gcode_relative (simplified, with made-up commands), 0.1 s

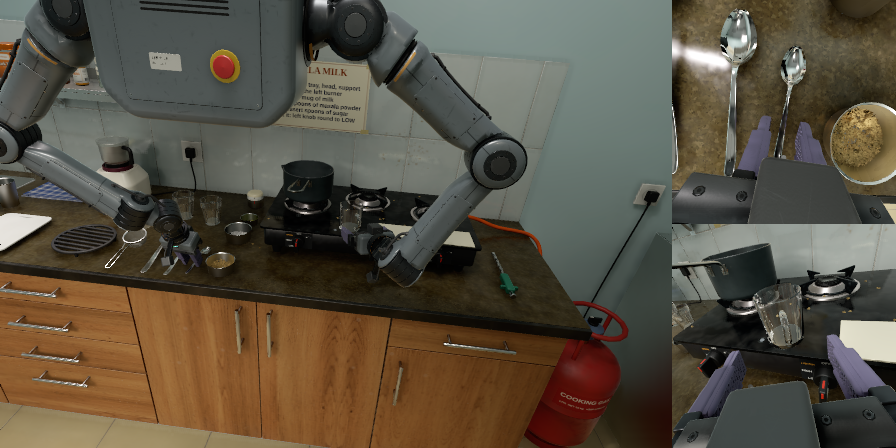R 267 -293 154, 91 37 -21, 38 -93 0, 94. L 215 198 25, 42 -4 -91, -10 -99 0, 30. Base. Camera -712 -287 693, 88 6 -47, 10 -99 6

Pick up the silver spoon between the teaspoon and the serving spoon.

T2 G91 G1 X-5.7 Y11.9 Z10.7 A0.0 B0.0 C0.5 S30.7
